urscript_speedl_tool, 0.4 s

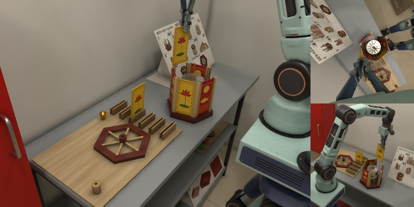R 128 335 1060, 0 100 0, 59 0 -80, 4. Base. Camera 1501, 2 55 84, 100 -4 0

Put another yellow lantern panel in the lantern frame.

speedl(in_tool([0.020, 0.000, 0.000, -0.02, 0.04, 0.02]), a=5)
rq_move(255)
set_base([0.000, 0.000, 0.000])
